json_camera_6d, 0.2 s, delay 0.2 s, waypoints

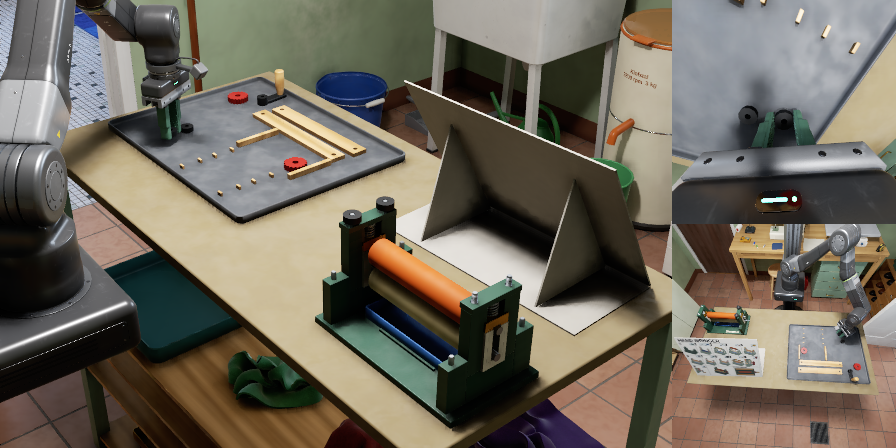R -339 -193 1994, 1 86 51, -40 47 -79, 26. Base. Camera 890, -1 -86 -51
{"arm": {"position": [-0.339, -0.193, 1.994], "rotation": [0.918, 0.193, -0.347, -0.397, 0.474, -0.786], "gripper": 0.026}, "base": [0.000, 0.000, 0.000]}

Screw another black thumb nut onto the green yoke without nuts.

{"arm": {"position": [-0.293, -0.190, 1.913], "rotation": [0.989, 0.064, -0.131, -0.146, 0.510, -0.848], "gripper": 0.000}, "base": [0.000, 0.000, 0.000]}
